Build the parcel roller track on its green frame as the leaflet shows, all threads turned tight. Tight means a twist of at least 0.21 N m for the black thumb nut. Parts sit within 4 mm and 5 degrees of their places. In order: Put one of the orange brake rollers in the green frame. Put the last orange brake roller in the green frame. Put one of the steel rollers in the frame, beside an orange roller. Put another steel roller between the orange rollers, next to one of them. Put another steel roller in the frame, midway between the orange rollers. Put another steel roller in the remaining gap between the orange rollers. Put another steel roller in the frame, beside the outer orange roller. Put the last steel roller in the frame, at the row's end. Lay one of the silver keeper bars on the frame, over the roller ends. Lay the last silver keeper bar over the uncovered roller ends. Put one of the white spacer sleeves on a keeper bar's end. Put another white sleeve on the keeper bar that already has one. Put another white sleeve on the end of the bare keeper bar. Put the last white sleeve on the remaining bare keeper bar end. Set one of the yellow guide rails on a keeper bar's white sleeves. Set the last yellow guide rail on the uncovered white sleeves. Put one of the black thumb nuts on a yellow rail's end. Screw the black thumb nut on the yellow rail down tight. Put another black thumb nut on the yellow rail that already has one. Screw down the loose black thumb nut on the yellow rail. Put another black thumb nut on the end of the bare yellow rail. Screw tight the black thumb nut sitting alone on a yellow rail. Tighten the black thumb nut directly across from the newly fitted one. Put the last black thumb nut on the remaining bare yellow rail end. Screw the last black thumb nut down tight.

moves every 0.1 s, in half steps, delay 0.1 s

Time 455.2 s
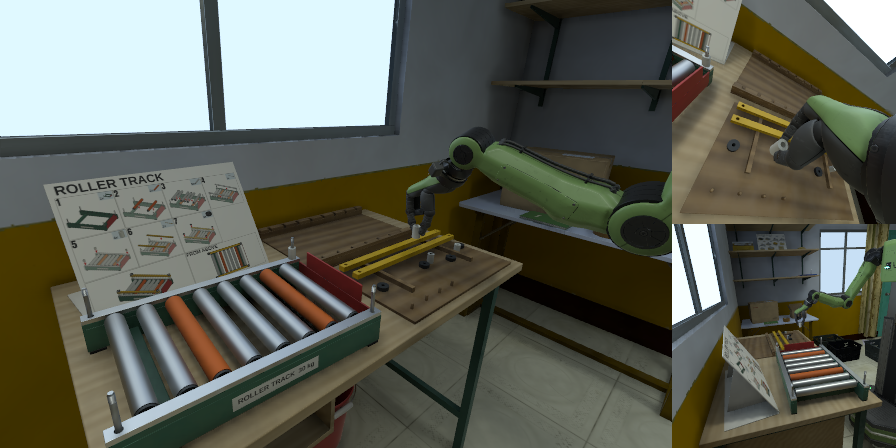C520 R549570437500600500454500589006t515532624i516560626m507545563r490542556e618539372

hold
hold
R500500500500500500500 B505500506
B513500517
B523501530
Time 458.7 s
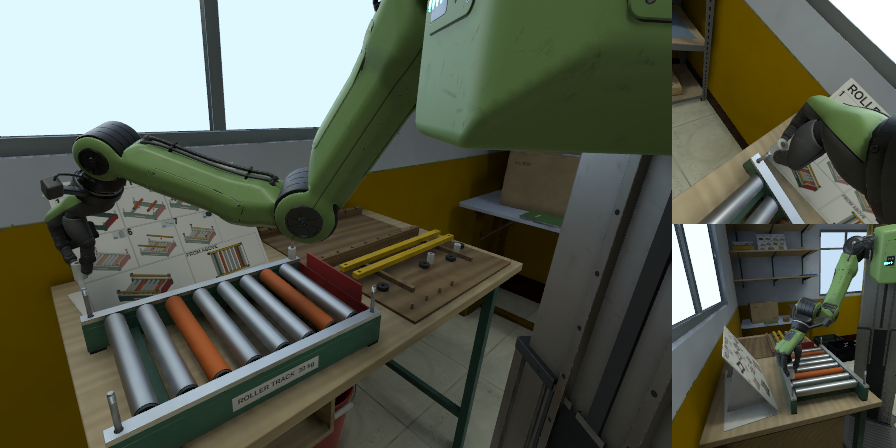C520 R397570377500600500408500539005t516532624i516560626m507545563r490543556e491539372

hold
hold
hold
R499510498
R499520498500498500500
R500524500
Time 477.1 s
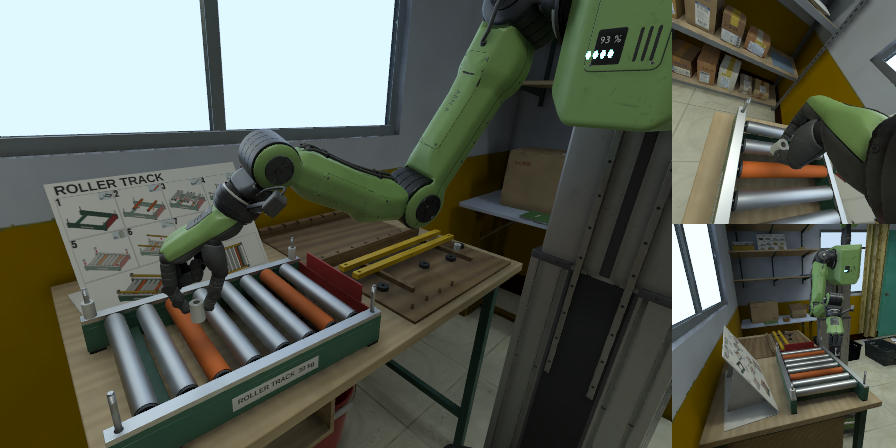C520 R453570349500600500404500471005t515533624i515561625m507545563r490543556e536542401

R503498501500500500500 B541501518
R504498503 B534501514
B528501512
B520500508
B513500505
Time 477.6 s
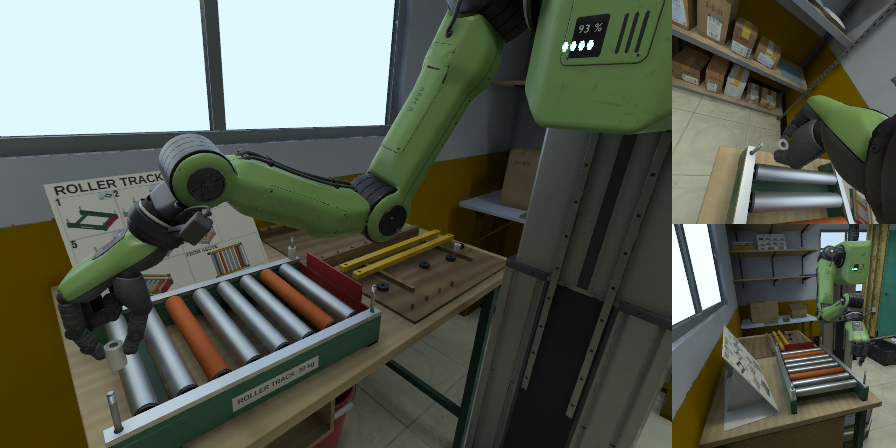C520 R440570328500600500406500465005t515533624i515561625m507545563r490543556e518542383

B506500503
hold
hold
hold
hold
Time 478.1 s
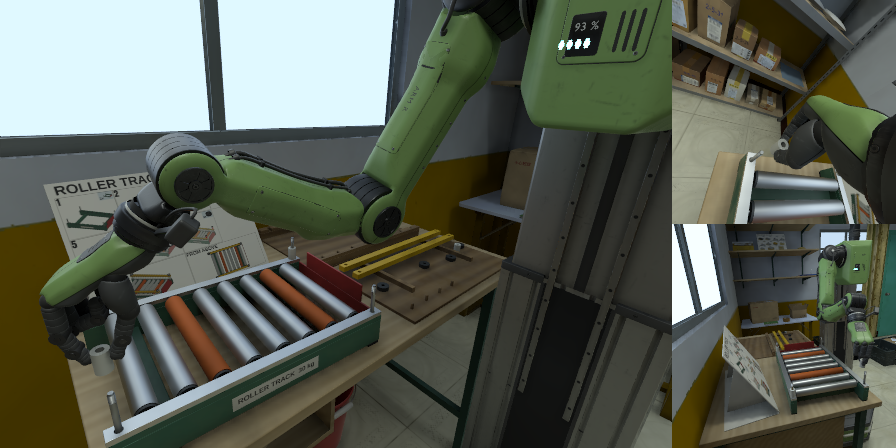C520 R438570326500600500406500465005t515533624i515561625m507545563r490543556e515542381

hold
hold
hold
R508498494500496500500
R511498487500494500500
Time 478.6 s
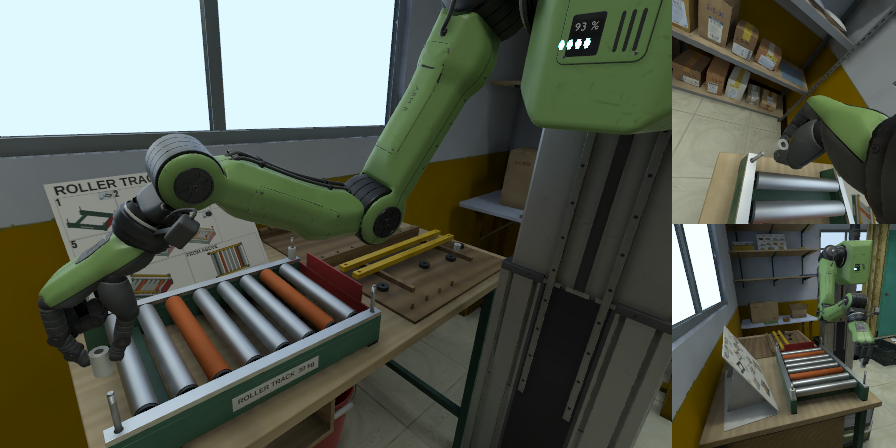C520 R439570326500600500406500465005t515533624i515561625m507545563r490543556e515542381

R511500487500494500500
R510500490
R506500494500498500500
R504502498
hold
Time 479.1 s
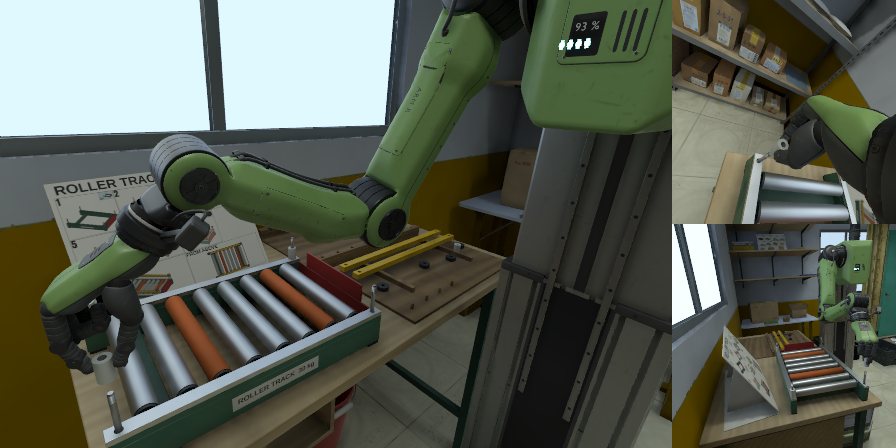C520 R441569323500600500408500461005t515533624i515561625m507545563r490543556e516543379

hold
R499500498500500500500
hold
hold
hold
R501510502
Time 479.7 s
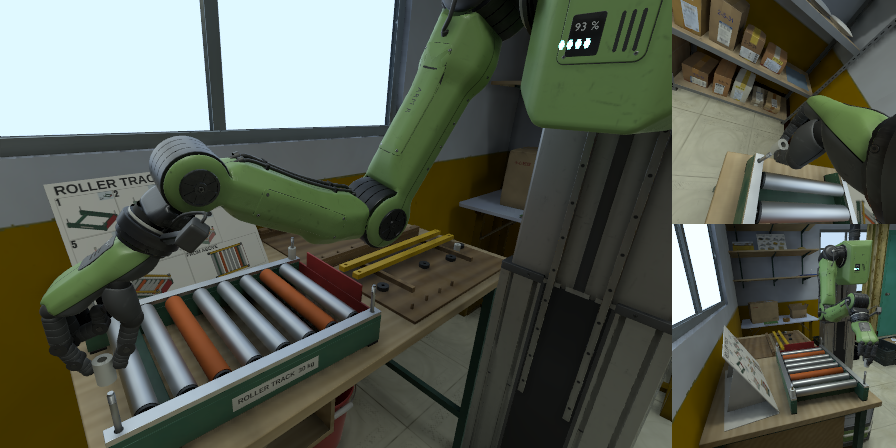C520 R441570323500600500408500461005t515533624i515561625m507545563r490543556e517543379

R501520502500498500500
R500524500
R500522500
R500518500t502510497i501490497
R500512500
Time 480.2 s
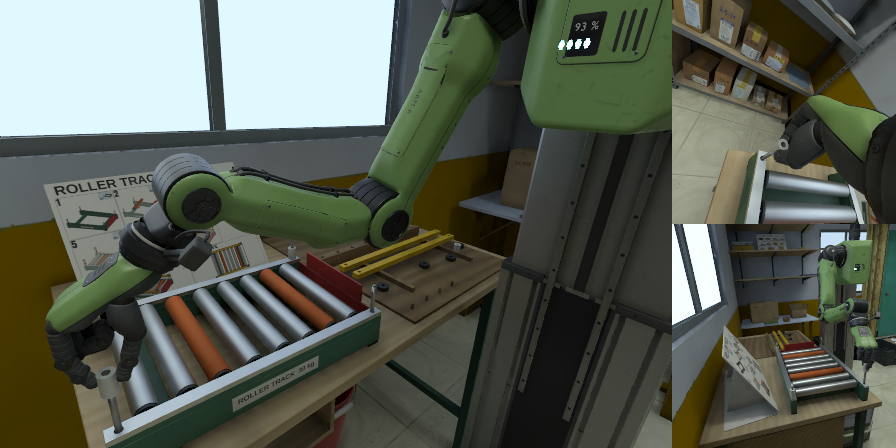C520 R441575323500600500408500460005t515533624i515561625m507545563r490543556e518543380

R500506500
hold
hold
hold
R502510499500498500500
R502520499
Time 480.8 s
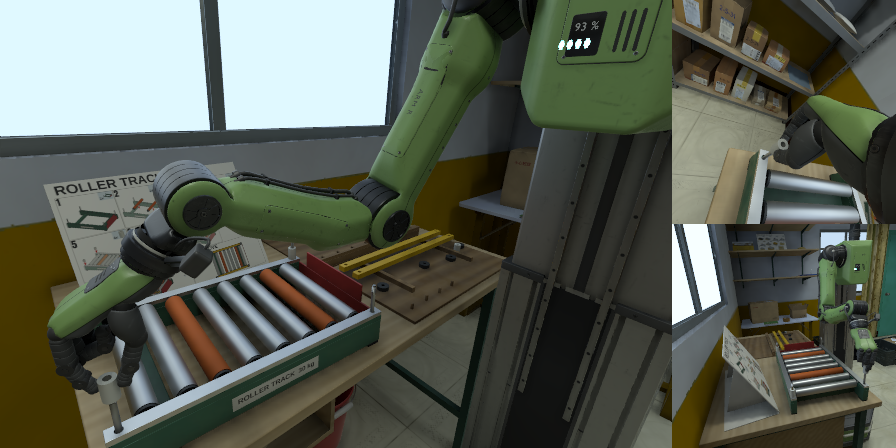C520 R441576323500600500408500460005t516534624i515561625m507545563r490543556e518544380

R500530500
R500534500500498500500
R502536499
R502534499500498500500
R500528500
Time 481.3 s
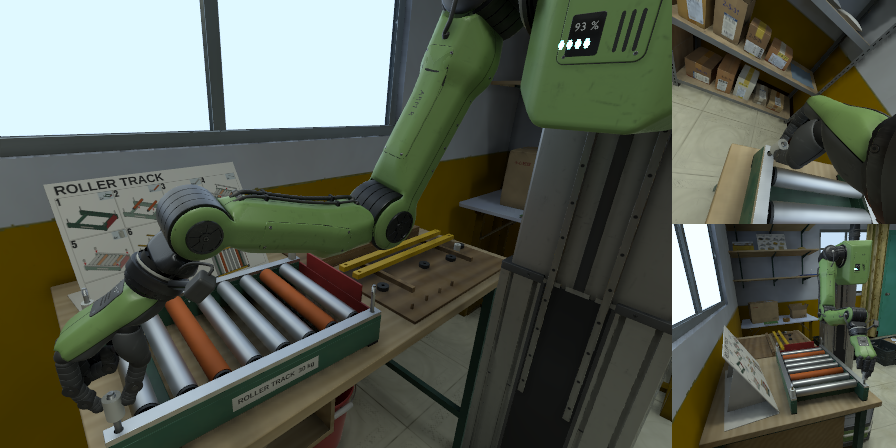C520 R441584323500600500409500459005t516534624i515561625m507545563r490543556e520544380

R500520500
R500510500
hold
hold
Rt501505499i501495499
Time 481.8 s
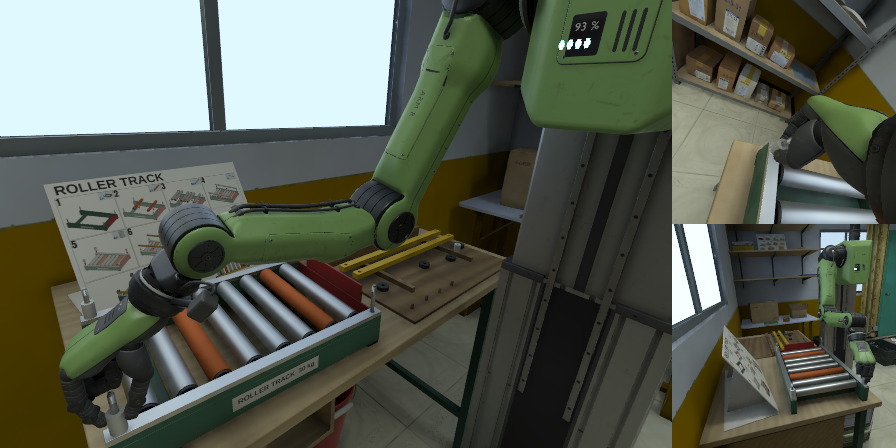C520 R441589323500600500409500458006t516533624i515562625m507545563r490543556e520544380

Rt500499500i500499500
Rt500498500i500501500
Rt500497500i500503500
Rt500497500i500504500
Rt500495500i500505500m500500502r500499502
Ri500503500m500498506r500499505
Rm500498507r500499505
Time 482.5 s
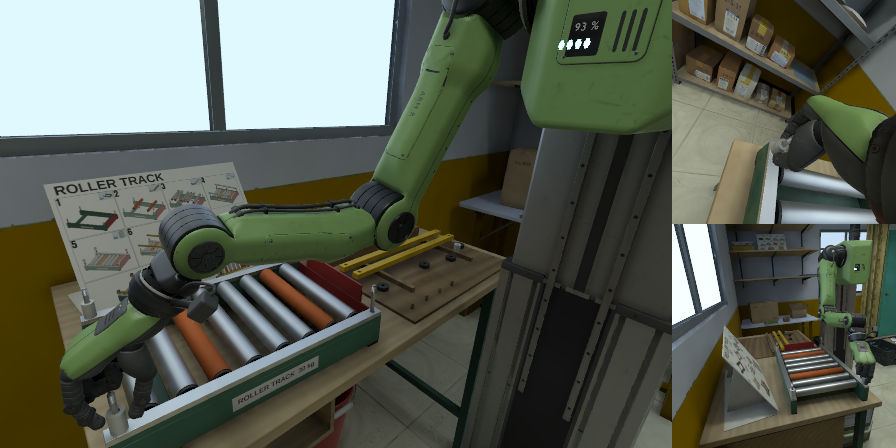C520 R441589323500600500409500458013t515528624i515567625m507545564r490542557e520544380

Rm500499507r500499506
Rt500499500m499500506r500499505
Rm499501506r500499504
hold
Rm500501503
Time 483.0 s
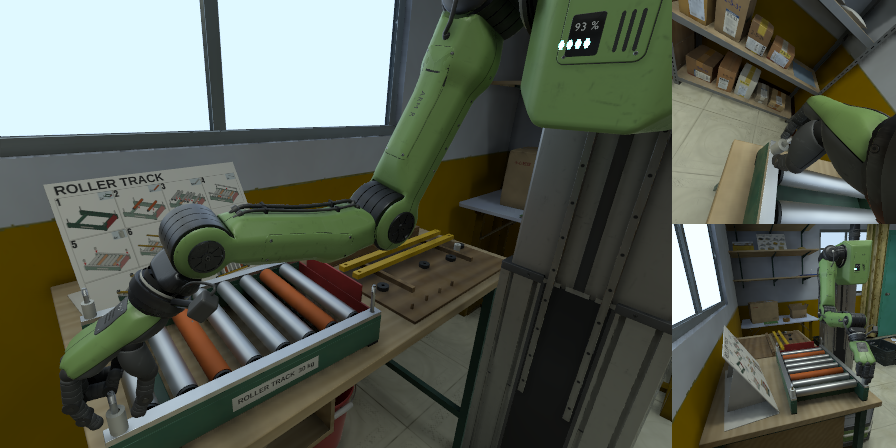C520 R441589323500600500409500458015t515526624i515568626m506543574r490540565e520544380

hold
Rm500500501
R500492500
R500480500m500500499
R500470500t500498500i500502500
R500464500500502500500
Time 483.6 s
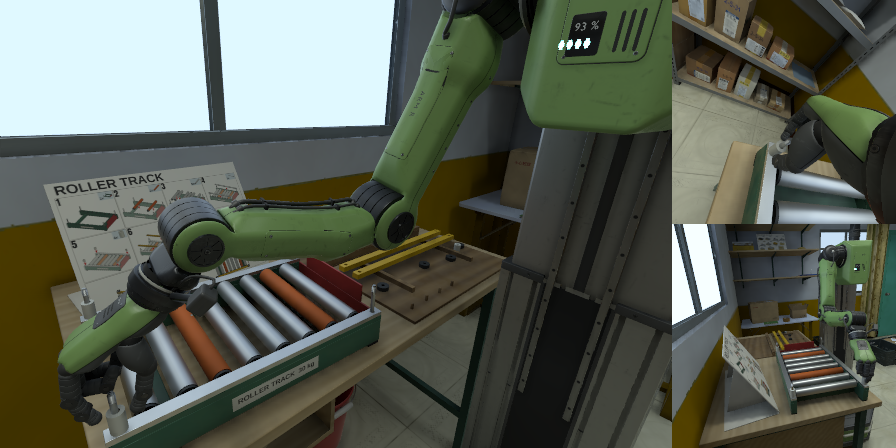C520 R441586323500600500409500458015t515526624i516568626m506544576r490540566e520544380

R500472500m500500499
R500486500
hold
hold
B500500499
B497500495
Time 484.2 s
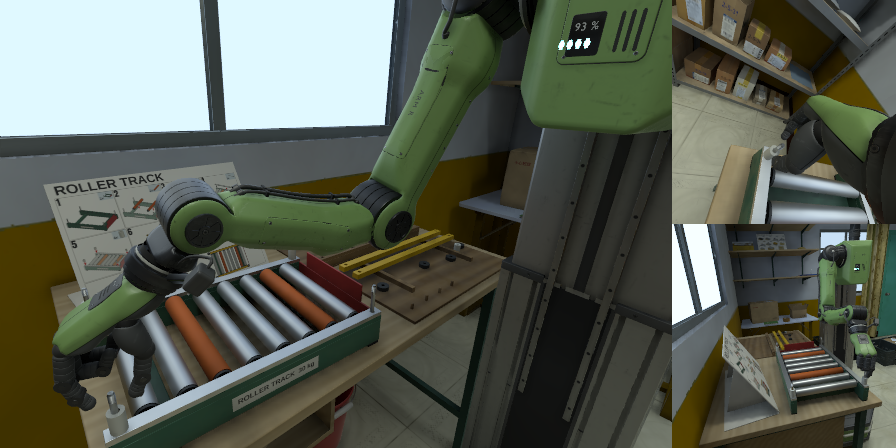C520 R441581323500600500409500459018t515524624i516570626m506544575r490540566e519544380

B492500488
B485500479
B479501470
B474501461
R502498504 B469501455
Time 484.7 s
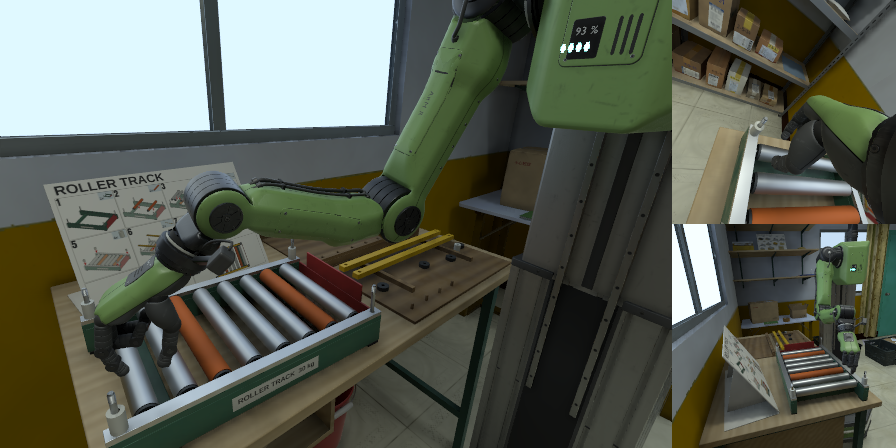C520 R444581339500600500406500466018t515524624i516570626m506544575r490540566e525544388

B464502449
B459502440
R504498503 B455503435
B452503430
B449503426
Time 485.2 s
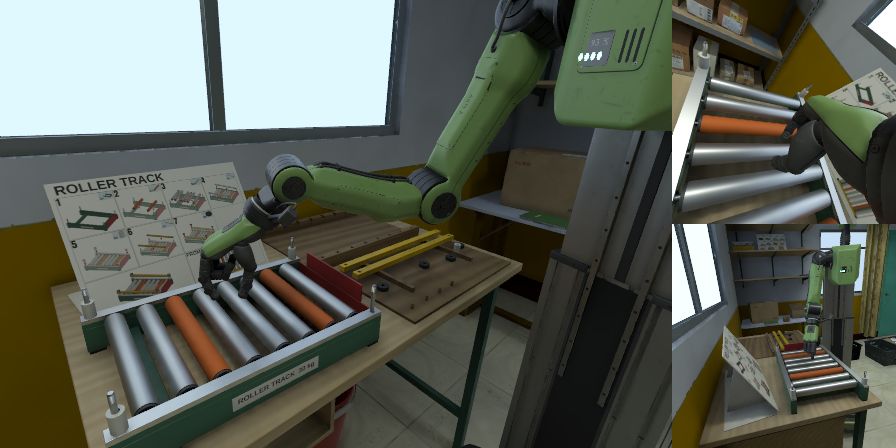C520 R460581384500600500401500488018t515524624i516570626m506544575r490540566e548544413

B448504424
B445504420
R501498502 B444504419
B445504420
B445505418
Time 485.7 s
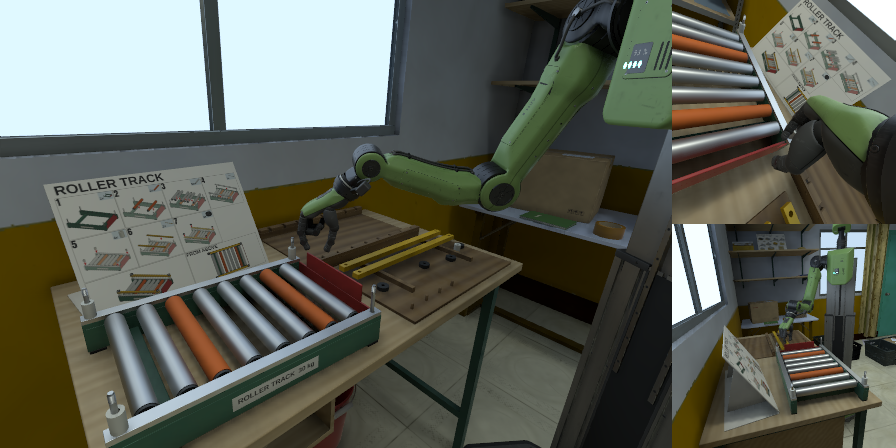C520 R497581438500600500402500518018t515524624i516570626m506544575r490540566e588544438

R499500498500500500500 B445504421
B447504425
B450504427
B453504431
B456503438
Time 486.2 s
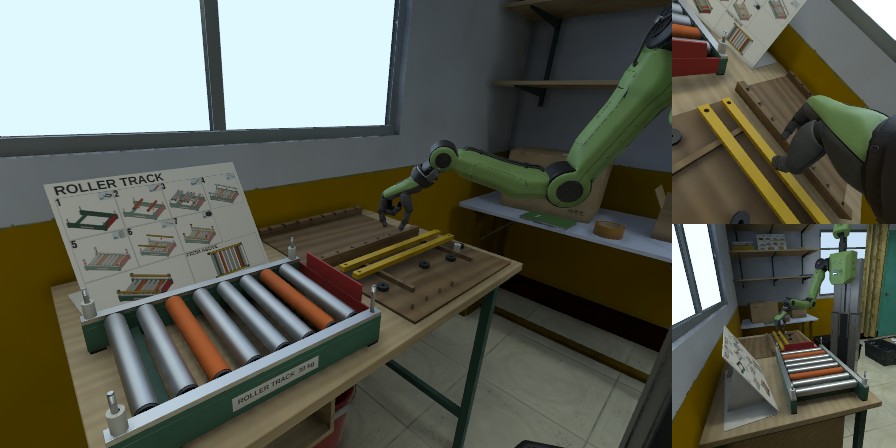C520 R547581477500600500411500546018t515524624i516570626m506544575r490540566e636544451

R499500498 B460503445
B465502450
B470502457
R496502500 B476502465
B481501473
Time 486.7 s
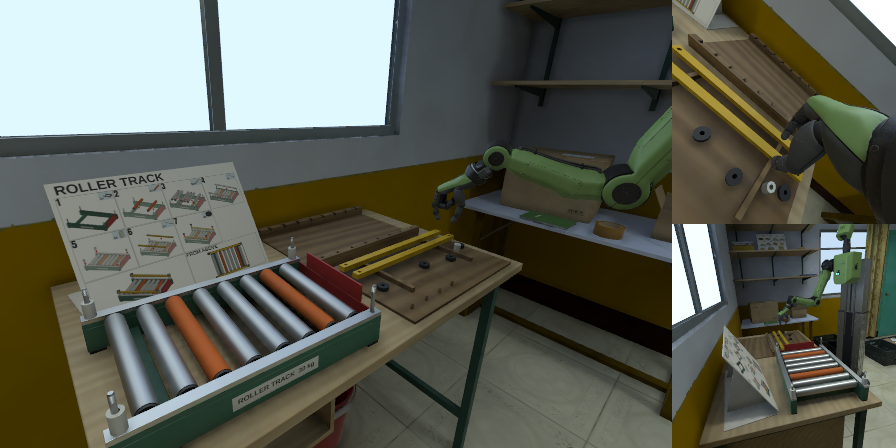C520 R586581494500600500422500563018t515524624i516570626m506544575r490540566e670544451

B487501482
R497500499 B493501489
R497500499
hold
hold
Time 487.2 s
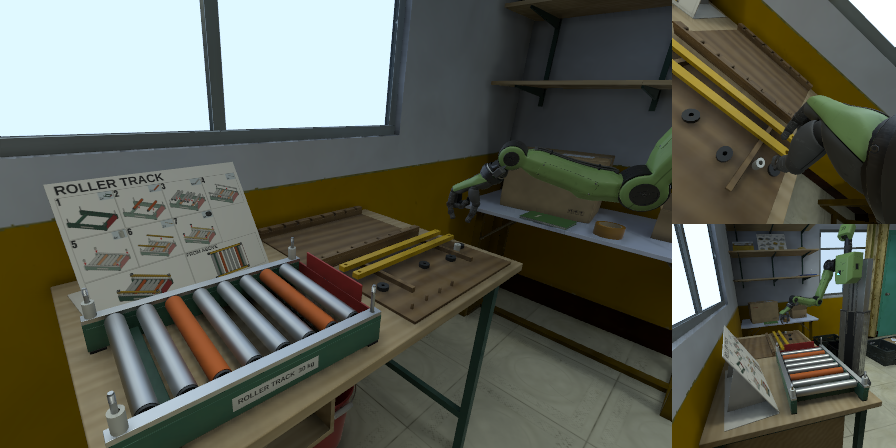C520 R595581496500600500425500566018t515524624i516570626m506544575r490540566e680544449

hold
hold
hold
hold
hold
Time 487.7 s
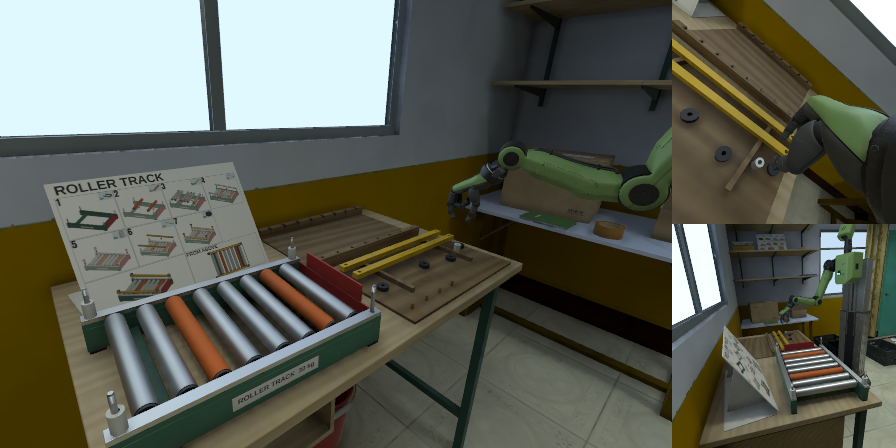C520 R596581497500600500425500566018t515524624i516570626m506544575r490540566e680544449

hold
hold
R504528500 B500500500
R509556500500498500500
R507568496
R503560494500496500500
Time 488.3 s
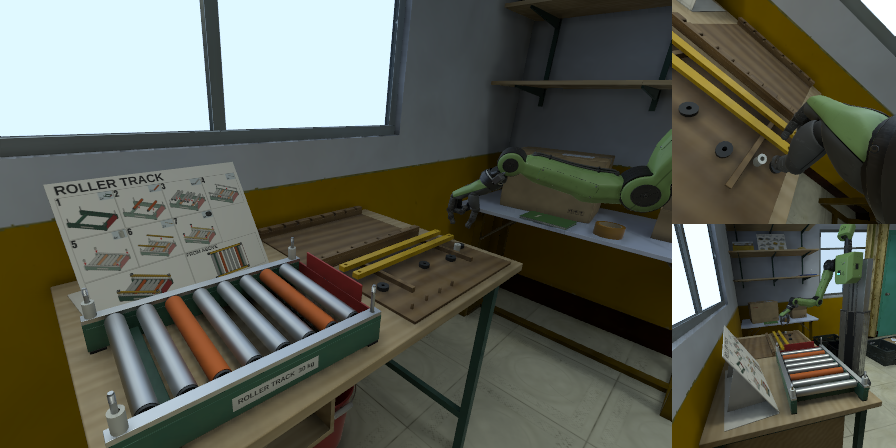C520 R597587497500600500425500566018t515524624i516570626m506544575r490540566e681545449

R502536495
hold
R500500500
hold
R500502500
R500512500
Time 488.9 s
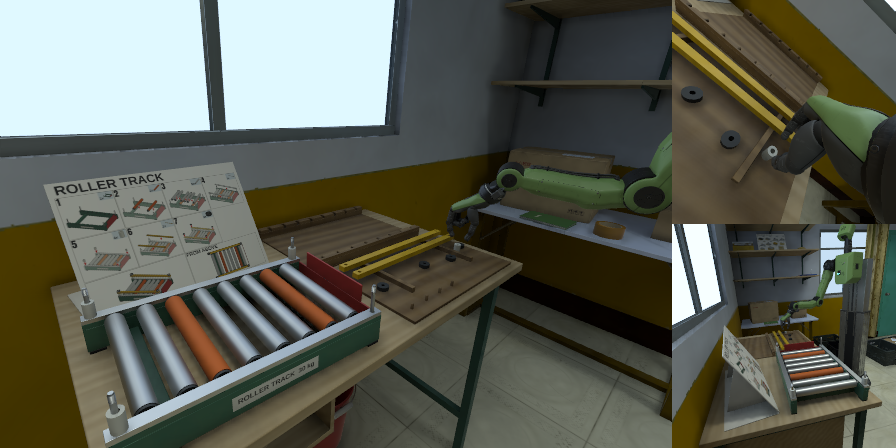C520 R597595496500600500423500564018t515524624i516570626m506544575r490540566e681545447

R499522498
R497528499
R500530500501500502500
R500526500
R500520500500500500500
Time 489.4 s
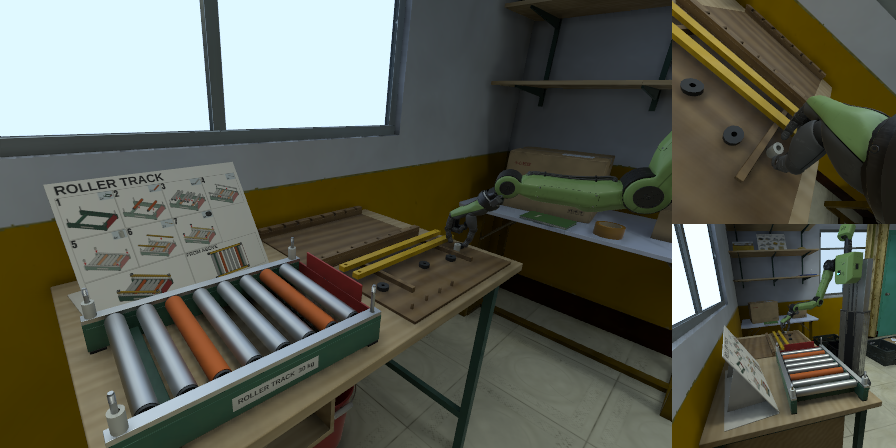C520 R597601496500600500423500564018t515524624i516570626m506544575r490540566e681545447

R500510500
hold
R500500500
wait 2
Rt500505500i499495500
hold
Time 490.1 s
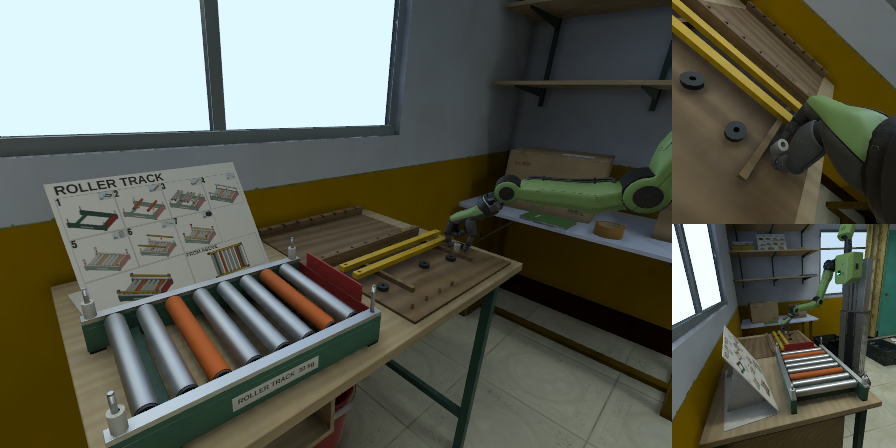C520 R597604496500600500423500564018t515524624i516570626m506544575r490540566e680545447

Ri500494500
Rt500504500i501494500
Rt500504500i501494500
Ri501494500
Rt499500500i500498499
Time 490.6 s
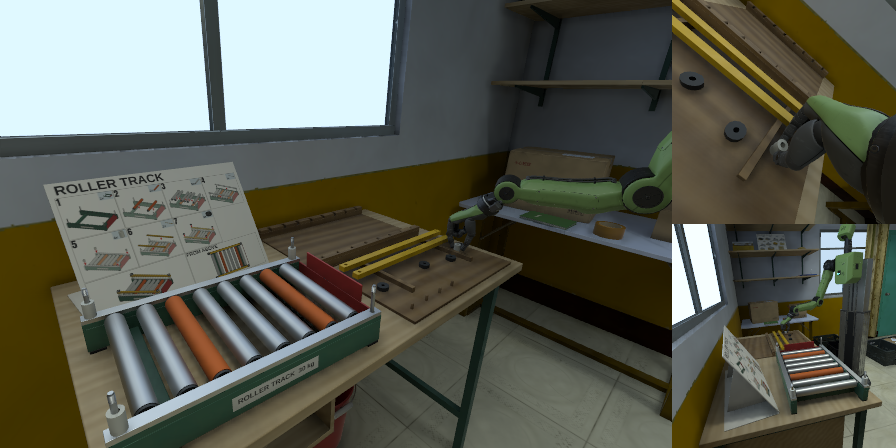C520 R597604496500600500423500564007t515531624i516561626m506544575r490540566e680545447

Rt500504499i500494498m500500499
Rt501510497i501491497m500500497r500500497
Rt502512496i502490496
Rm500500497r500500497
Rt501511497i501489497m500500497r500500497
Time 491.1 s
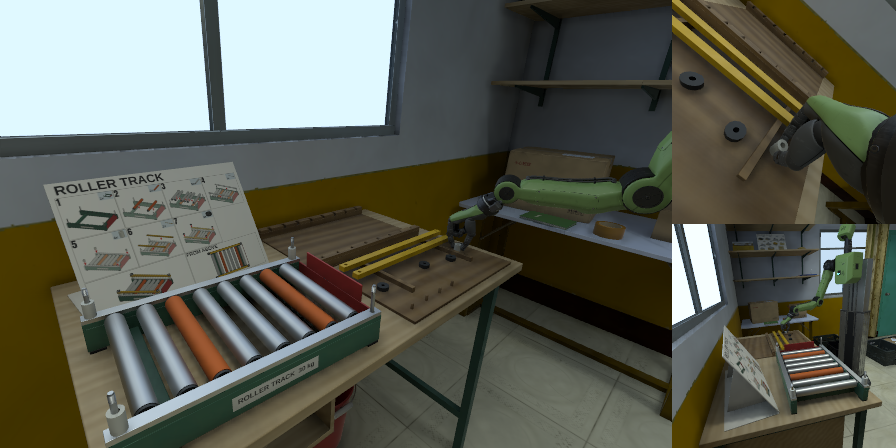C520 R597604496500600500423500564005t515532624i516559625m506544572r490540563e680545447

Ri501489497m500500497
Rm500500497r500500497
hold
R500492500m500500497r500501497
R500476500
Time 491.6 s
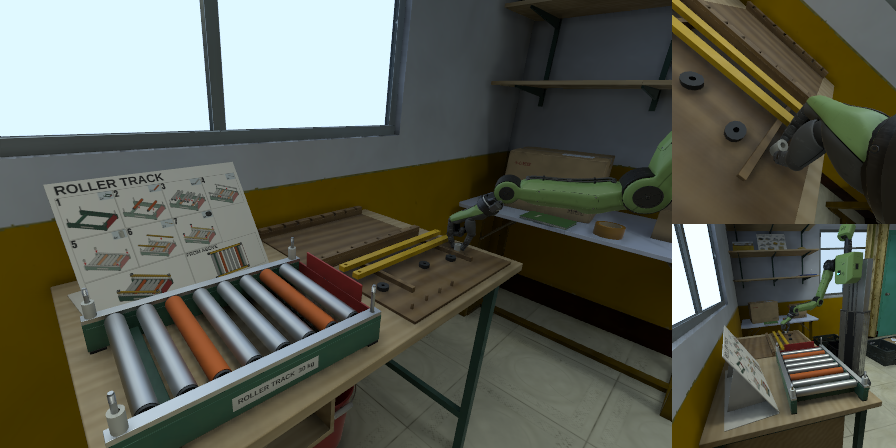C520 R597604496500600500423500564005t515532624i516559625m506544568r490540559e680545447

R496458502m500500497
R490444503500502500500m500500497r500501499
R485430506
R481422510500502500500
R479420511500502500500m500501499r499501499
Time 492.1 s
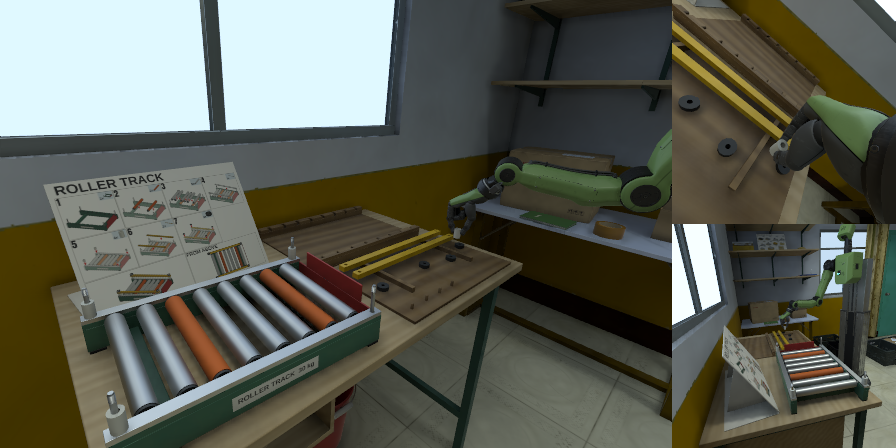C520 R595590497499600500424499565005t515532624i516559625m506545564r490542557e680544448

R481422508499502498500
R485428506499502498500
R491440505
R495462503500502500500
R498482501
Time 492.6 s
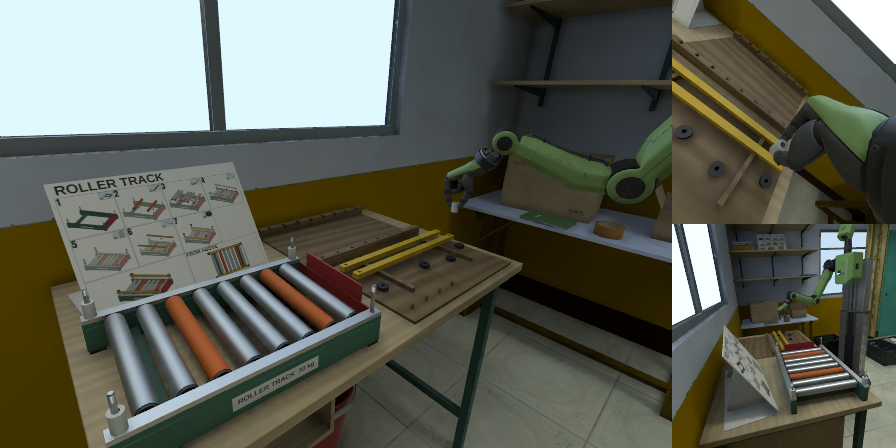C520 R591571499500600500425500566006t515532624i516559625m506546563r489543556e674541452

hold
hold
hold
B500500503
B501500510
B503500522
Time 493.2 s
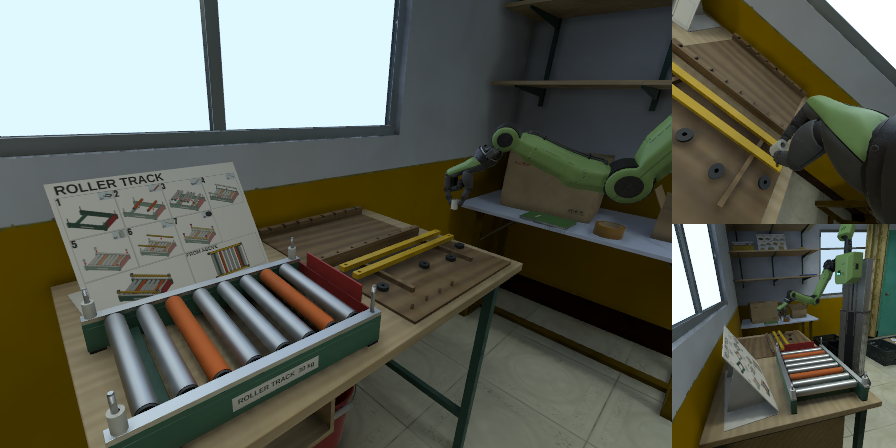C520 R590570498500600500425500566006t515532624i516559625m506546563r489543556e673541453

R496500497 B505500533
B506500544
B507500553
R497500499 B508500561
B509501567
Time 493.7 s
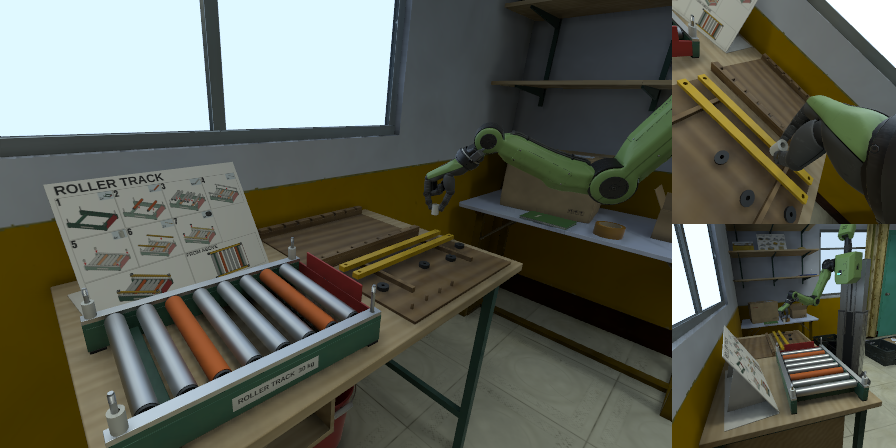C520 R569570481500600500416500554006t515532624i516559625m506546563r489543556e660541449

B510501573
R499500498 B510501576
B510501577
B510501577
B510501576
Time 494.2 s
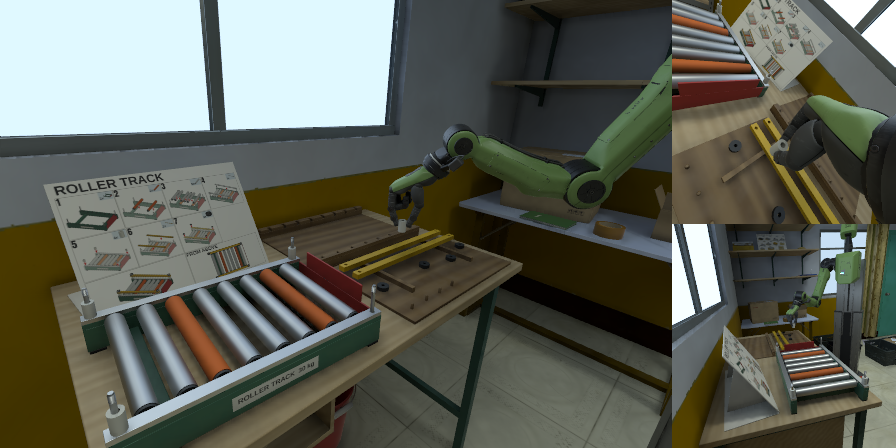C520 R540570443500600500404500528006t515532624i516559625m506546563r489543556e637541438

B510501572
R499500498500500500500 B509501567
B508501561
B506501553
R503498501 B505501543
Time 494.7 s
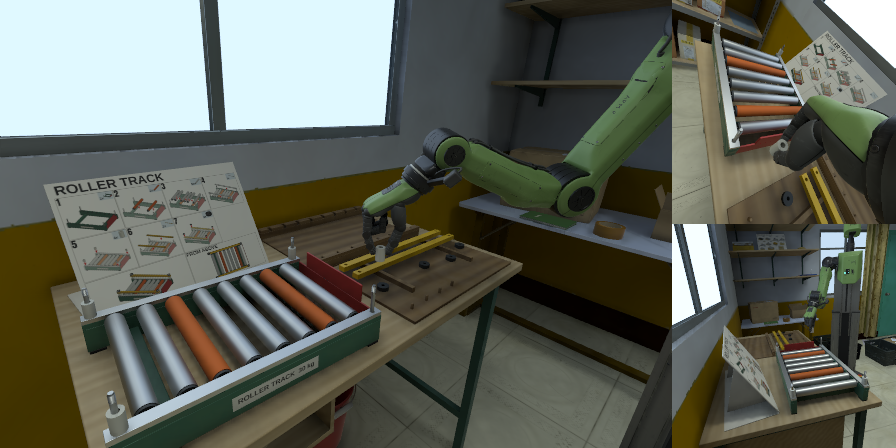C520 R523570402500600500400500502006t515532624i516559625m506546563r489543556e618541422

B504500533
B503500522
R501500502 B502500511
R502500504
hold
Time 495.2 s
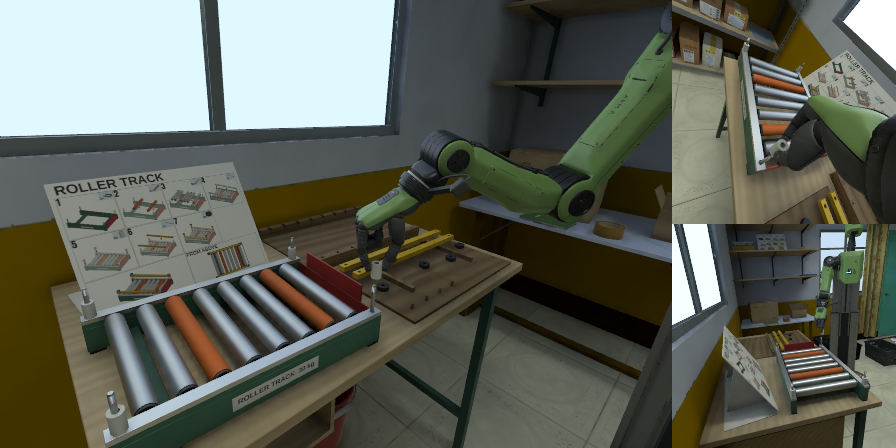C520 R521570387500600500400500494006t515532624i516559625m506546563r489543556e612541414

hold
hold
R499500498
hold
hold
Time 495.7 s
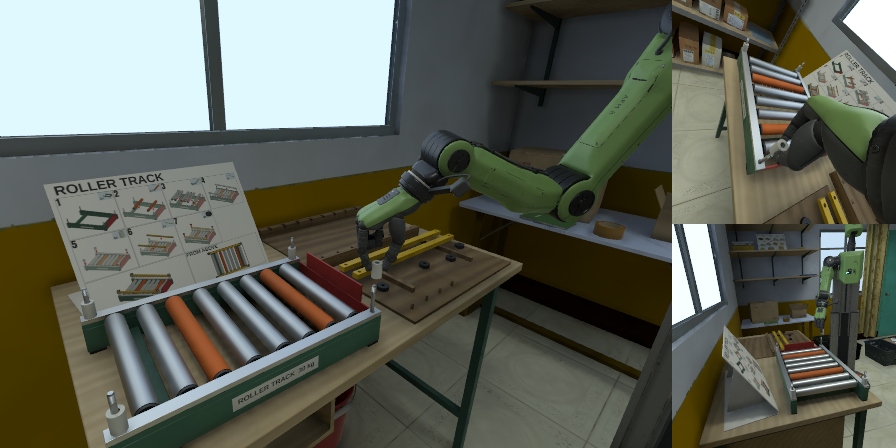C520 R521570388500600500400500494006t515532624i516559625m506546563r489543556e612541414

R499500503500500500500
R498500505500502500500
R498500505
R499502503
hold
R501500502
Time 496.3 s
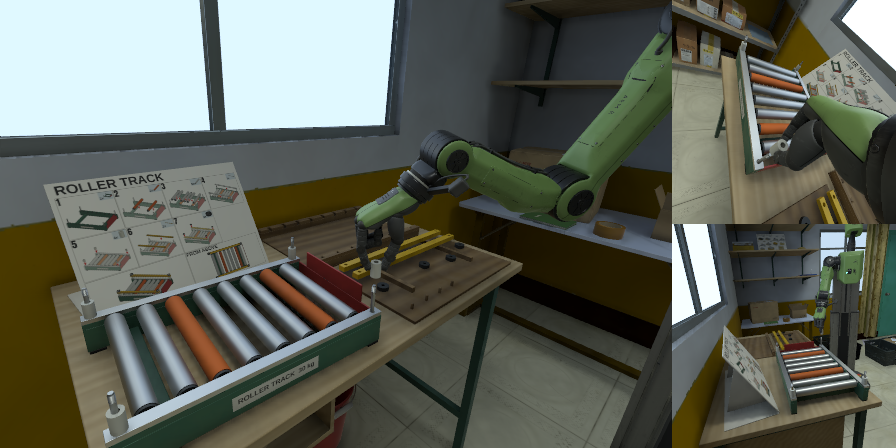C520 R520570389500600500400500495006t515532624i516559625m506546563r489543556e612541414

hold
hold
hold
R500510500
R501520502
R503524501
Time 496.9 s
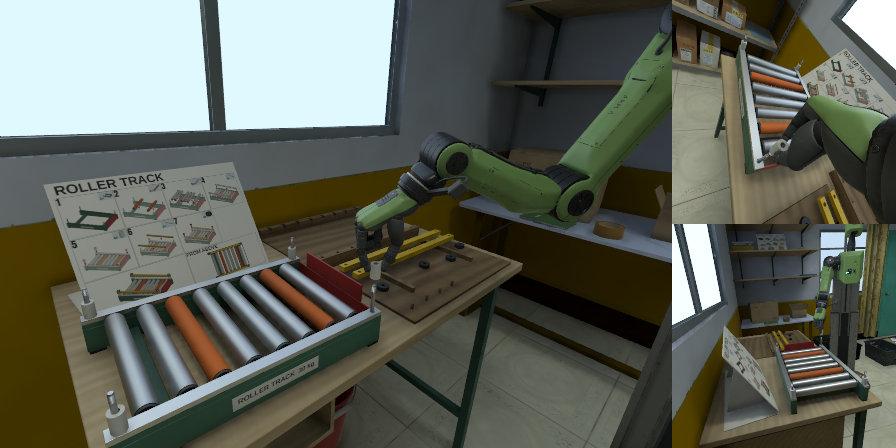C520 R520572389500600500400500495006t515532624i516559625m506546563r489543556e612541415

R500522500
R500518500
R500512500
R500506500
hold
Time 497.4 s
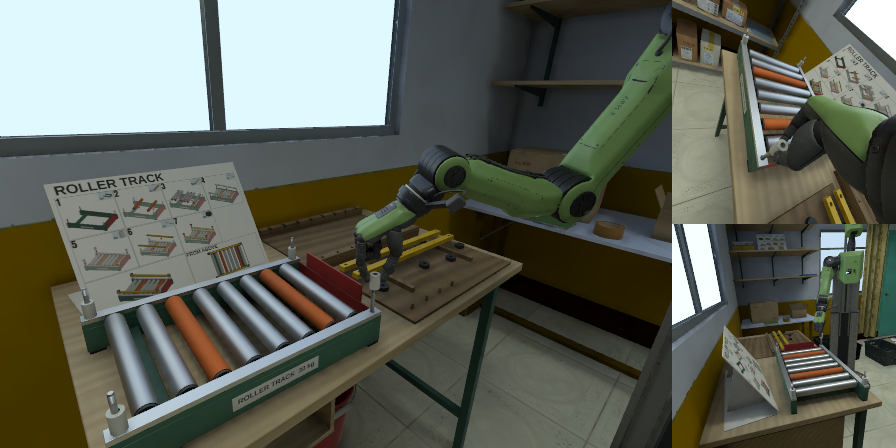C520 R521576389500600500400500495006t515532624i516559625m506546563r489543556e613541415

hold
hold
R500510500500498500500
R502522499
R502530499
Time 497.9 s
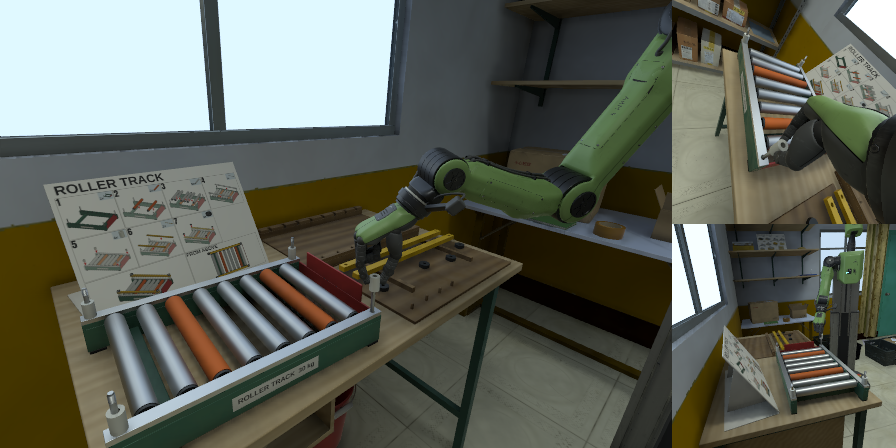C520 R521578389500600500400500494006t515532624i516559625m506546563r489543556e613542415

R500534500500498500500
R500536500
R500534500
R502528499
R502520499500498500500
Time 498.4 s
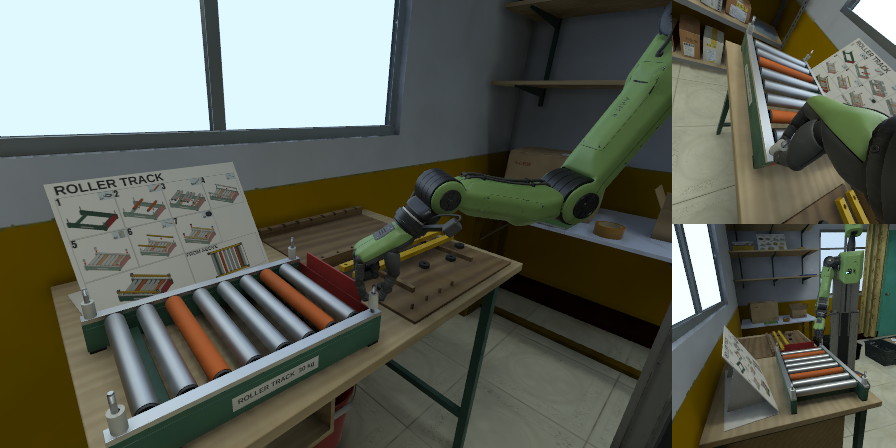C520 R521587389500600500400500493006t515532624i516559625m506546563r489543556e614542415

R500510500
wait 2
Rt500506499i501494499
Rt500499500i500499500
Rt500499500i500501500
Rt500497500i500503500
Rt500497500i499504500
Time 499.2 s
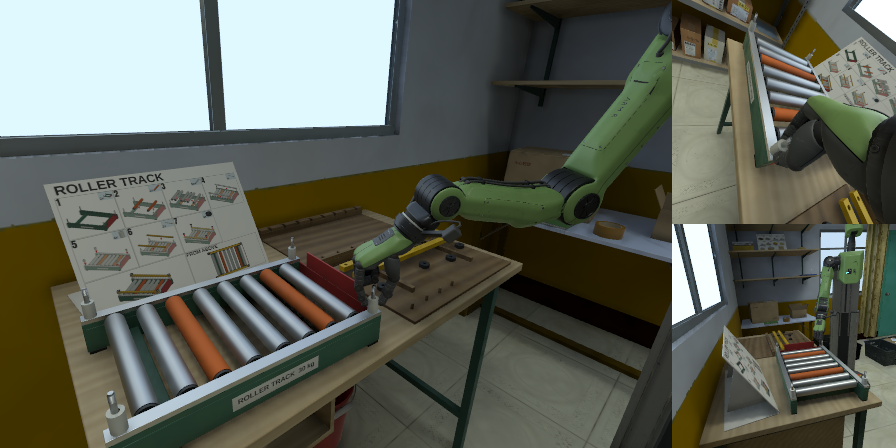C520 R521589389500600500400500492008t515530624i516561626m506546563r489543556e615542414

Rt500495500i499507500m500500502r500499502
Rt500498500m500498507r501498506
Rt500499500m500499504r501498508
Rm500499506
Rm500500505r500500504
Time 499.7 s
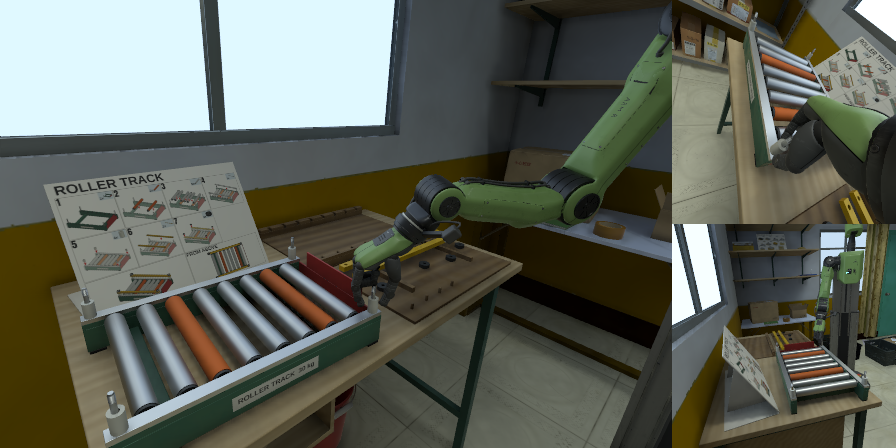C520 R521589389500600500400500492015t515526624i515569626m507544568r490541563e615542414

Ri500499499m500500505
Rr500500502
Rm500500502
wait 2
R500484500
R500468500500502500500
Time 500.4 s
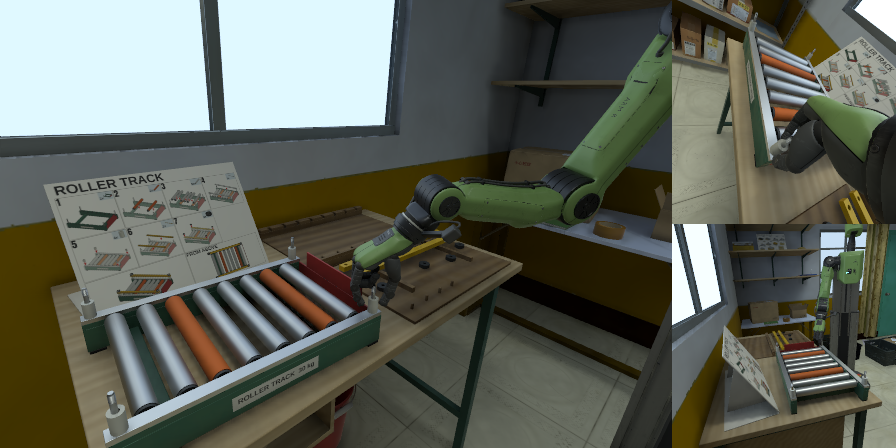C520 R521589389500600500400500492015t515526624i515568625m507543574r490541566e615542414

R500454500
R500446500500502500500
R500448500500502500500
R502458499500502500500
R500476500
